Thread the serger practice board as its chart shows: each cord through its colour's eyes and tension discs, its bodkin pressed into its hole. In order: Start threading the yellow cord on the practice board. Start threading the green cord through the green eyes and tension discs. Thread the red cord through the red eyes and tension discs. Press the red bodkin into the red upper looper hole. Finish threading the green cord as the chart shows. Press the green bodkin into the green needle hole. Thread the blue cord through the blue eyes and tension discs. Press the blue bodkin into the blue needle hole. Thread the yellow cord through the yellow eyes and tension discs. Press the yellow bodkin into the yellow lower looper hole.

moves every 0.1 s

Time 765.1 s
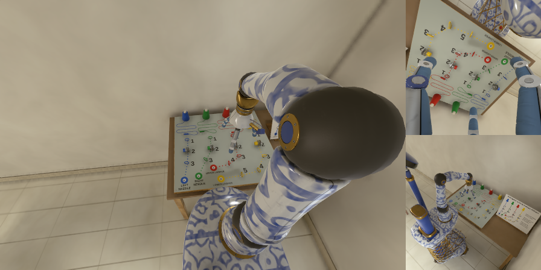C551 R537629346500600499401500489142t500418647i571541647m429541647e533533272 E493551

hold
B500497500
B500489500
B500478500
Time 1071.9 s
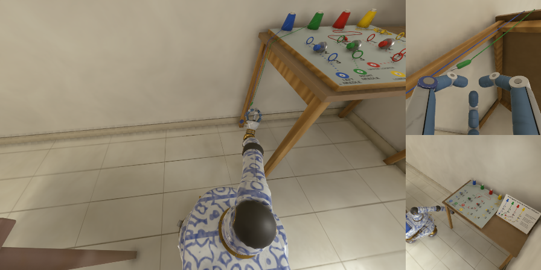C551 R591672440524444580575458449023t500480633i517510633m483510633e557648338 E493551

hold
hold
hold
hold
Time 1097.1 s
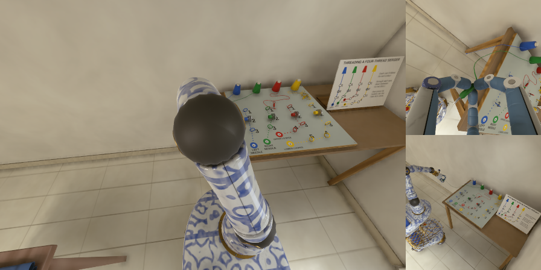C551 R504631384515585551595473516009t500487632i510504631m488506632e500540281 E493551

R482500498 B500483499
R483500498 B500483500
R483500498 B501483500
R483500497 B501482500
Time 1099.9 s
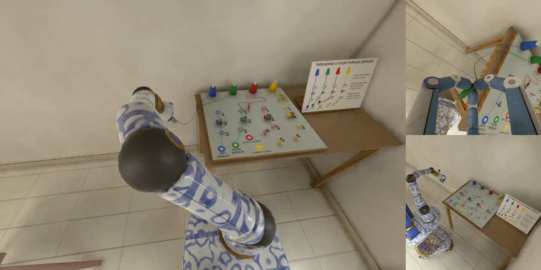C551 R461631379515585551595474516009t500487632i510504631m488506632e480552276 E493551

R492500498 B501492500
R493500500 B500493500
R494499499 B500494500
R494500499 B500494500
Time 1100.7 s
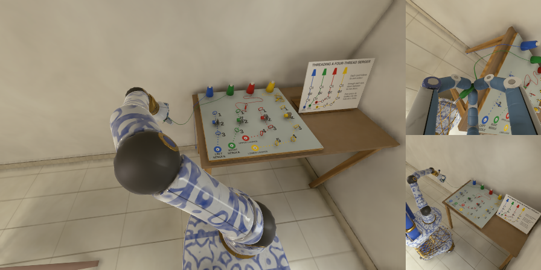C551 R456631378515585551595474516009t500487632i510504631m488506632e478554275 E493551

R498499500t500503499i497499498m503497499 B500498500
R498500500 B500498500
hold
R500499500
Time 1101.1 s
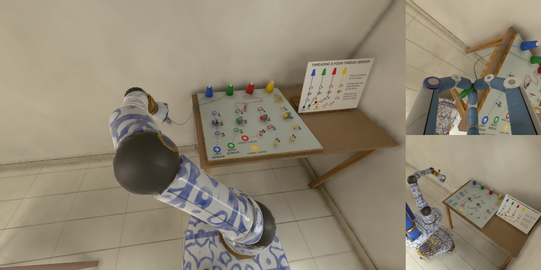C551 R455631378515585551595474516009t500487632i509505631m487506633e478554275 E493551

R497499499 B500499500
R497500498 B501499500
R498500497 B502498500
R496500497 B503497500
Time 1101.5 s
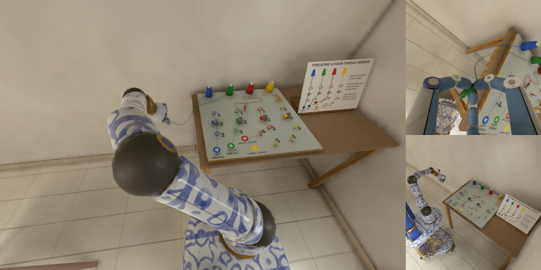C551 R454631377515585551595474516009t500487632i509505631m487506633e478554275 E493551

R496500496 B503495500
R495500494 B504494500
R495500493 B505494500
R493500493 B506493500
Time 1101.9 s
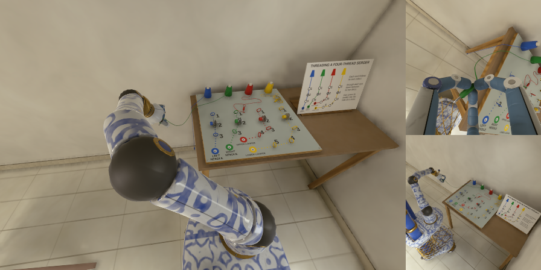C551 R452631375515585551595474516009t500487632i509505631m487506633e477554273 E493551

R492500492 B507491500
R492500491 B508490500
R491500491 B508490500
R489500490 B509489500
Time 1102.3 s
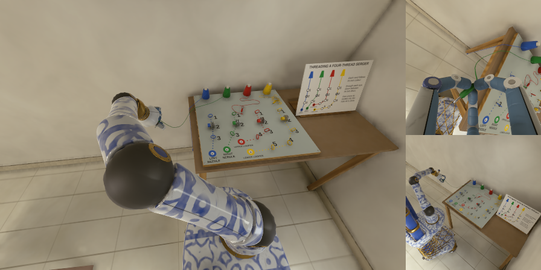C551 R448631371515585551595474516009t500487632i509505631m487506633e476555270 E493551

R489499489 B509489500
R490499489499500500500 B510488500
R488500487 B510488500
R489500488t500503498i498499498m504497497 B510487500
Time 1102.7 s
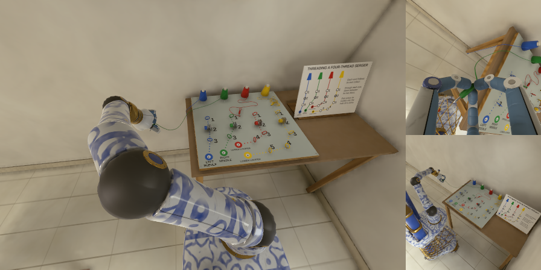C551 R443631366515585550595474516009t500487632i509505631m487506633e474556267 E493551

R488500488 B510487500
R489500488 B511487500
R488500488 B511487500
R488500488 B510487501
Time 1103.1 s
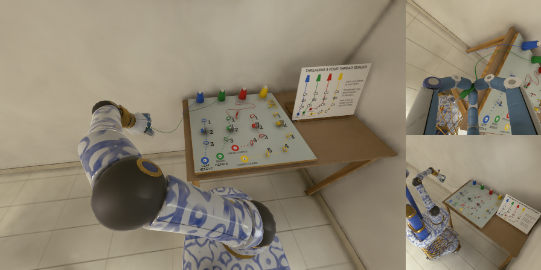C551 R437631361515585551595474516009t500487632i510505631m488506632e473557264 E493551

R489500488 B510488500
R489500488 B510488500
R490500490 B509488500
R491499490 B509489500
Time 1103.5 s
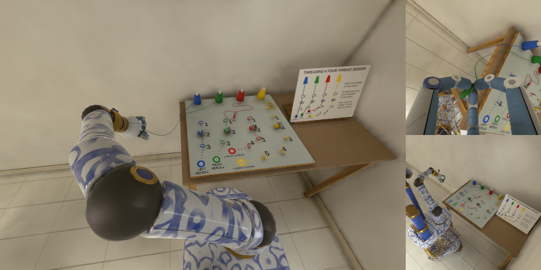C551 R433631356515585551595474516009t500487632i510505631m488506632e472558262 E493551

R490500490 B508490500
R490501491 B508490500
R492499491 B507491500
R493499493 B507492500
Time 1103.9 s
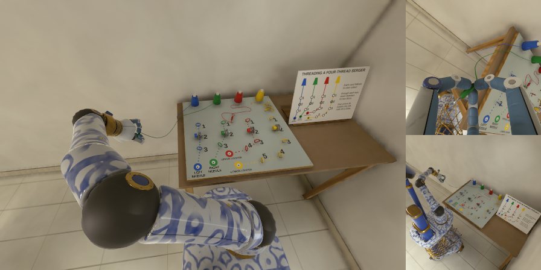C551 R429631352515585551595474516009t500487632i510505631m488506632e471559260 E493551

R494500493 B506493500
R495500494 B505494500
R495500495 B504495500
R496500496 B503496501
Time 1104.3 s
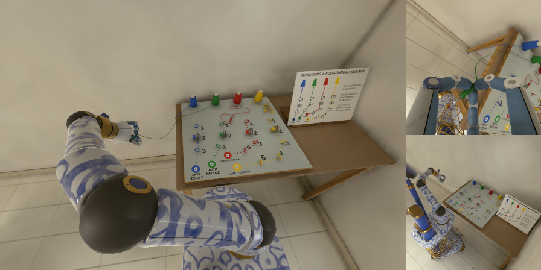C551 R426631350515585551595474516009t500487632i510505631m488506632e471560259 E493551

R498500497 B502497500
hold
hold
hold
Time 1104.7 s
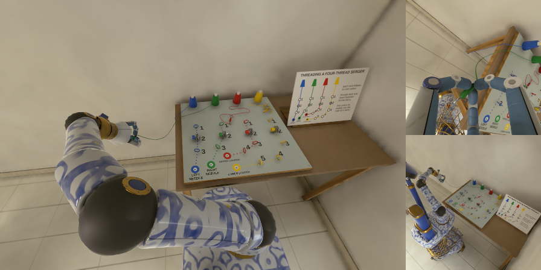C551 R426631349515585551595474516009t500487632i510505631m488506632e471560259 E493551

hold
hold
hold
hold
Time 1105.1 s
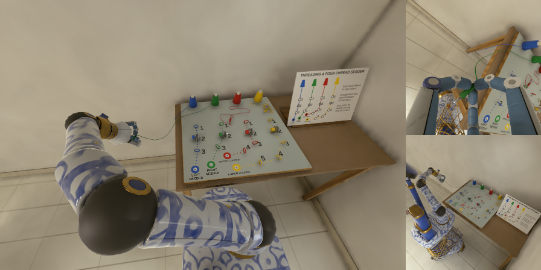C551 R426631349515585551595474516009t500487632i510505631m488506632e471560259 E493551

hold
hold
hold
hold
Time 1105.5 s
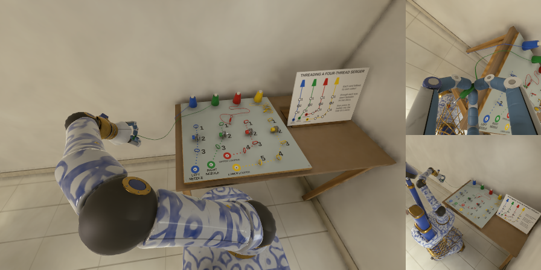C551 R426631349515585551595474516009t500487632i510505631m488506632e471560259 E493551

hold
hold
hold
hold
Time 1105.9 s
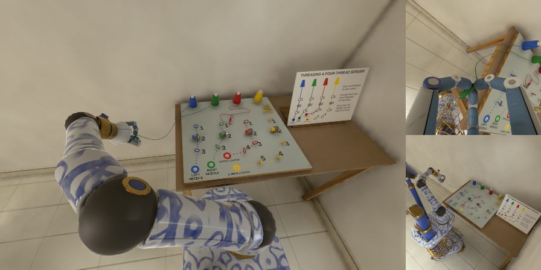C551 R426631349515585551595474516009t500487632i510505631m488506632e471560259 E493551

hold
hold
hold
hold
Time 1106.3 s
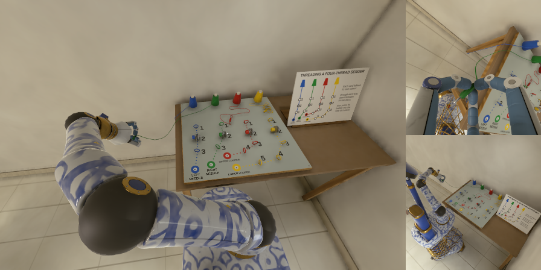C551 R426631349515585551595474516009t500487632i510505631m488506632e471560259 E493551

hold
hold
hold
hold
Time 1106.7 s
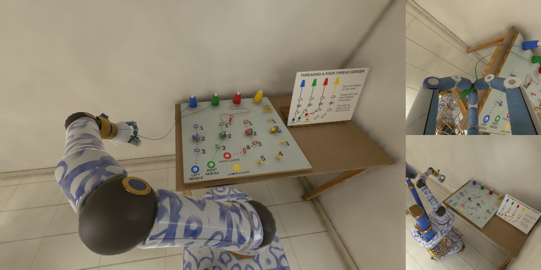C551 R426631349515585551595474516009t500487632i510505631m488506632e471560259 E493551

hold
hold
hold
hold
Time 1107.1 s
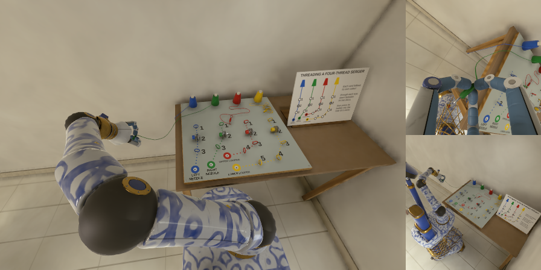C551 R426631349515585551595474516009t500487632i510505631m488506632e471560259 E493551

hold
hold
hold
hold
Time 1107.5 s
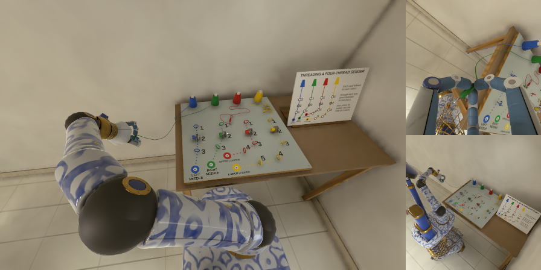C551 R426631349515585551595474516009t500487632i510505631m488506632e471560259 E493551

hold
R503500506500498500500
R506500514499496500500
R508501519498494500500
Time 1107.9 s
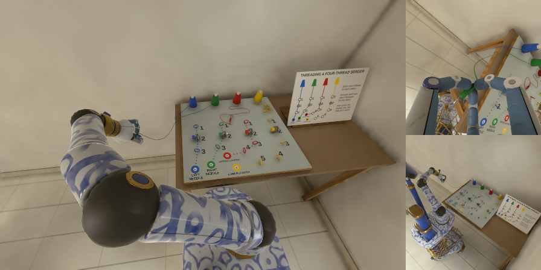C551 R428631353513586550594474520009t500487632i510505631m488506632e471559261 E493551

R510501522498492500500
R512501526498491500500
R513501530498490501500
R515501532498489501500i497498498m504496497
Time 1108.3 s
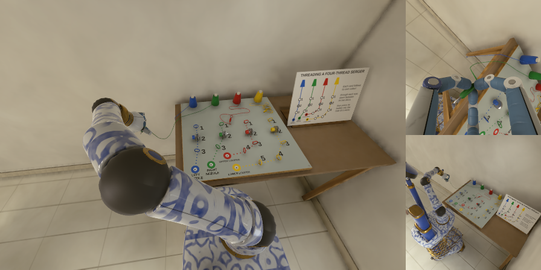C551 R433632365506587549591475534009t500487632i510505631m488506632e474556269 E493551

R517501532498489500500i496498497m505495496
R518502532497489500500t500504498
R519503531497489501500i495497496m506495495
R521503530498488501500
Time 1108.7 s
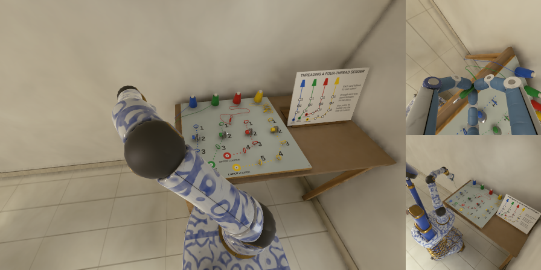C551 R441633378498589545583477550009t500487632i509505631m488506632e480554281 E493551

R523504528498488500500
R524506527497488500500
R526506525498487500500
R528506523498486500500
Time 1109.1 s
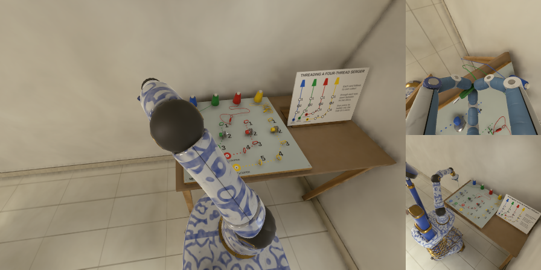C551 R451636389490591541572478566008t500487632i509505631m488506631e488552293 E493551

R529507520498486500500
R531508519499486500500
R531509518499486500500
R531509517499486500500
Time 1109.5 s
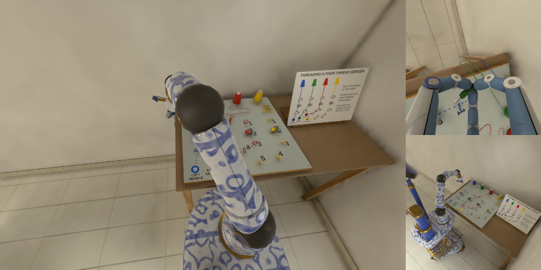C551 R464640397482592536556480580008t500487632i509505631m488506631e498551303 E493551

R531510517499486500500
R532510517499486499500
R531510518498487499500
R529509519499489500500
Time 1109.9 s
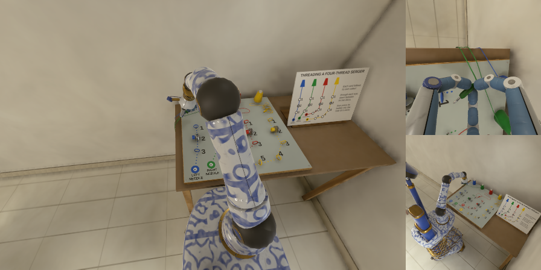C551 R477645405477593530539481590008t500487632i509505631m488506631e508553312 E493551

R529510520499492500500
R529510520t500502499i498499498m503497499
R528510521
R528510520
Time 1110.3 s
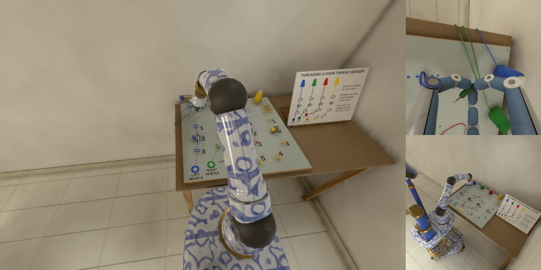C551 R490649414475593527534482592009t500487632i510505631m488506632e514559321 E493551

R529509519
R530509516501501500500
R531509513501503500500
R532509509500509500500
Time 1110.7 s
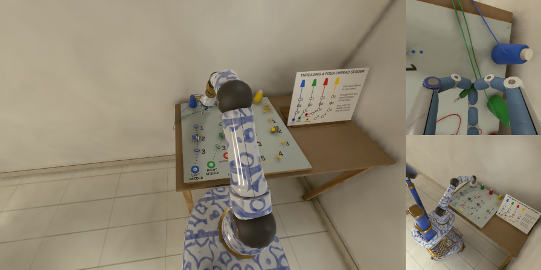C551 R503653420476593529537482591009t500487632i510505631m488506632e520563327 E493551

R532509505498515499500
R531509497498518498500
R529509491498518498500
R524508483496516498500t500503498m504496497
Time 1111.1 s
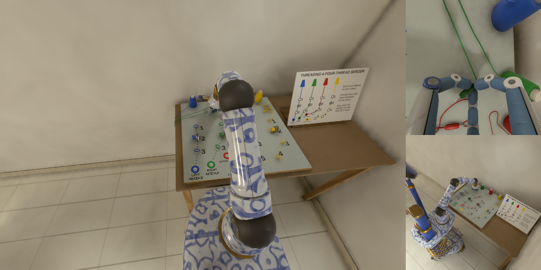C551 R517657418486594530559484579009t500487632i510505631m488506632e521563327 E493551

R518507479495513498500i497498497
R512506478496511498500t500504498m505496496e489492490
R509505479497509498500i496498497m505495496
R505504483497507498500
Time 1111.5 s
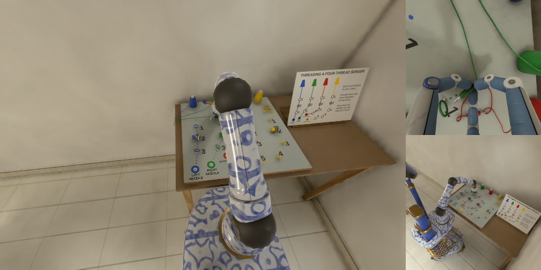C551 R522660408492596527570486570009t500487632i509505631m488506632e518559323 E493551

R504502487497505499500
R502501493i496497496
R500500497499501500500
hold
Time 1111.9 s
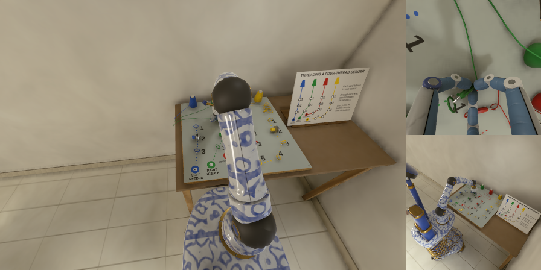C551 R523660406494597525573487567009t500487632i509504630m488506632e517558321 E493551

R500500500i497498498m504496497
Rt500503498i498499498m503497497
hold
R500499500
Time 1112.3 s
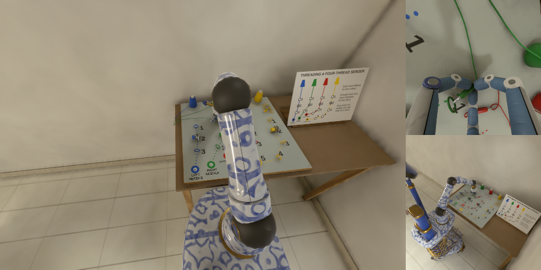C551 R523661406494597525573487567009t500487632i509505630m488506632e517558321 E493551

R501495503501500500500
R502490507502499500500
R503485510503499500500
R504482511503499501500
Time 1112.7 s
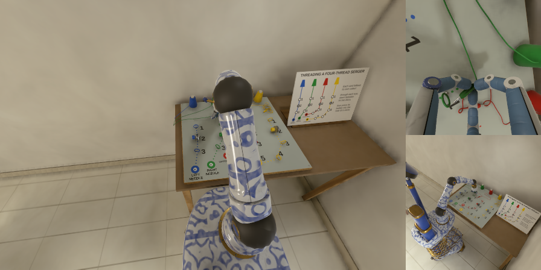C551 R524656409493596528572485567009t500487632i509505630m488506631e517557321 E493551

R504479512504499501500
R505477512504499501500
R505474511503499501500
R505472510503499501500
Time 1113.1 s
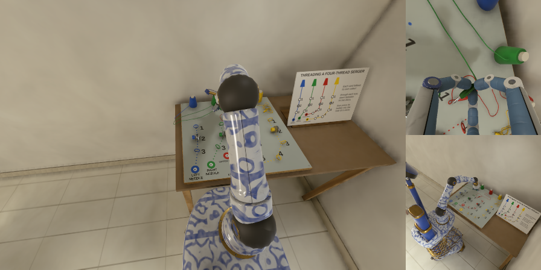C551 R526645414491594533572483568009t500487632i509505630m488506631e520555320 E493551

R505470509503499501500
R505470508503500501500
R505470508503500501500
R503470508503500501500
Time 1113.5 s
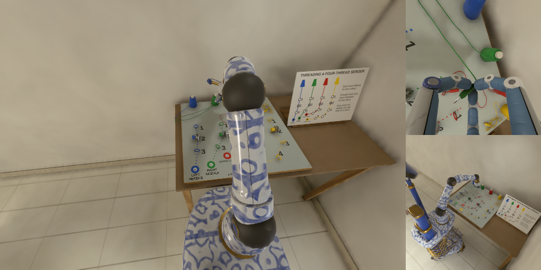C551 R528632418490592537571481567009t500487632i509505630m488506631e522553317 E493551

R499474510504500501500
R495481513504500501500
R489499512502499501500
R486517510501498500500
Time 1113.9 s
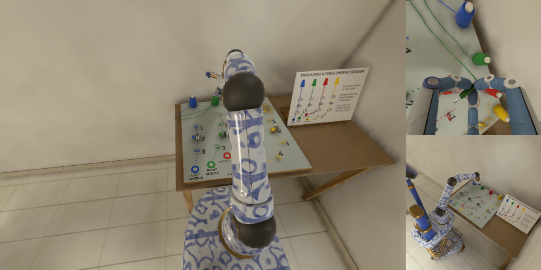C551 R525628423488591540571479567009t500487632i509505630m488506631e522554318 E493551

R485526508501498500500
R487528506500498500500
R490529504
R491529503499499500500
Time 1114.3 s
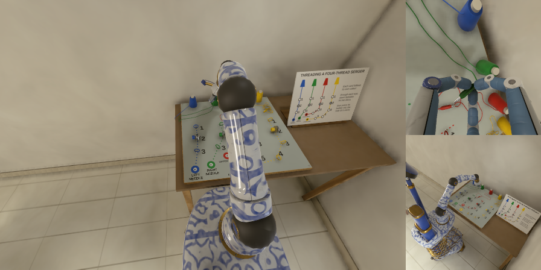C551 R519640426488591540569479569009t500487632i509505630m488506631e520559323 E493551

R494530500498500499500
R497530497497500499500
R501529492497501499500
R505526487496502499500
